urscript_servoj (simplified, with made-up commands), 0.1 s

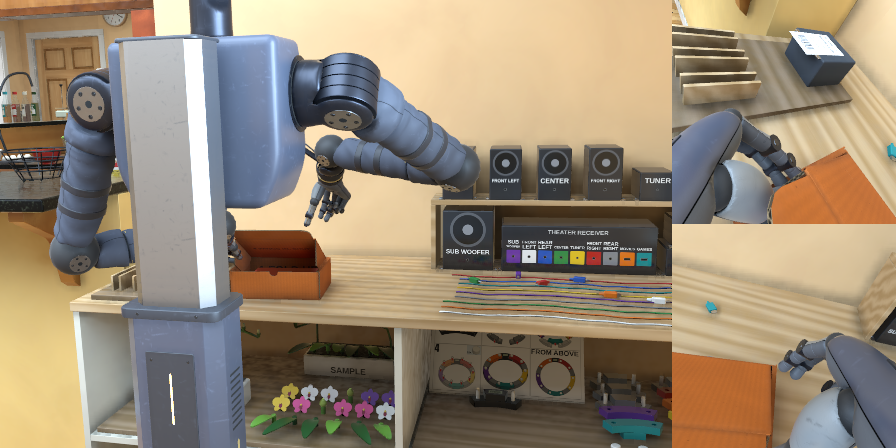R joints 58 32 -74 108 29 -71 93, 557 -25 198, 7 40 -91, 98 -18 0, 77, tips 15 1 124, 23 93 126, 7 93 126, -10 40 66, -22 39 59. L joints 8 26 -43 109 -29 -78 151, 533 185 101, 79 -28 -55, -22 -96 18, 0, tips 15 -39 124, 23 -52 125, 6 -53 125, -10 -43 56, -22 -42 51. Torso joints 732. Base. Camera -1089 -504 479, 95 25 -17, 25 -97 -3
right: servoj([1.0120, 0.5583, -1.2830, 1.8877, 0.5056, -1.2358, 1.6310])
right: rq_move(50)
right: set_thumb([0.015, 0.001, 0.124])
right: set_index([0.023, 0.093, 0.126])
right: set_middle([0.007, 0.093, 0.126])
right: set_ring([-0.010, 0.040, 0.066])
right: set_little([-0.022, 0.039, 0.059])
left: servoj([0.1461, 0.4550, -0.7443, 1.9090, -0.5101, -1.3668, 2.6348])
left: rq_move(255)
left: set_thumb([0.015, -0.039, 0.124])
left: set_index([0.023, -0.052, 0.125])
left: set_middle([0.006, -0.053, 0.125])
left: set_ring([-0.010, -0.043, 0.056])
left: set_little([-0.022, -0.042, 0.051])
set_torso([0.732])
set_base([0.000, 0.000, 0.0000])

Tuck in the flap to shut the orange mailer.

right: servoj([1.0713, 0.5197, -1.3274, 1.8238, 0.6188, -1.1196, 1.4573])
right: rq_move(49)
right: set_thumb([0.015, 0.001, 0.125])
right: set_little([-0.021, 0.039, 0.059])
left: servoj([0.1491, 0.4577, -0.7432, 1.9105, -0.4943, -1.3656, 2.6244])
left: set_thumb([0.019, -0.060, 0.116])
left: set_index([0.021, -0.042, 0.121])
left: set_middle([0.005, -0.045, 0.121])
left: set_little([-0.021, -0.041, 0.051])
set_torso([0.731])
set_base([0.000, 0.000, 0.0004])
